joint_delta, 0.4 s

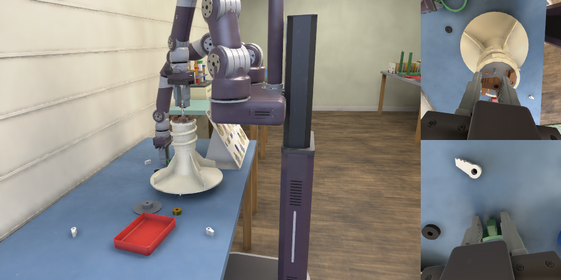R joints -2 70 26 69 1 15 -1, 467 -171 18, 0 0 -100, 5 -100 0, 32. L joints -39 11 14 126 0 29 -69, 287 9 332, 0 1 -100, -95 30 1, 31. Torso joints 768. Base. Camera -159 1135 548, 28 -92 -29, -96 -28 -4

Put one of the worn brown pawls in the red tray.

R500477507519503492497500 L567423479546500554524470 B500500500
